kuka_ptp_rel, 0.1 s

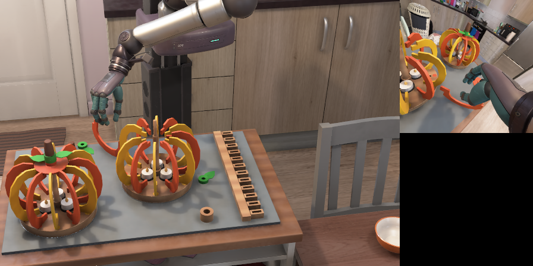R joints -10 76 -69 130 148 59 -78, 368 -324 139, 30 -4 -95, 42 -89 18, 26, tips 13 30 124, 21 68 125, 4 73 125, -10 40 66, -22 39 59. Torso joints 819. Base. Camera 1829 -633 1076, -77 31 -56, 37 93 1

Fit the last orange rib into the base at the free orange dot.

PTP_REL {A1 4.79, A2 -0.24, A3 1.04, A4 -0.21, A5 -0.47, A6 5.72, A7 -0.53}
GRIP(26.0)
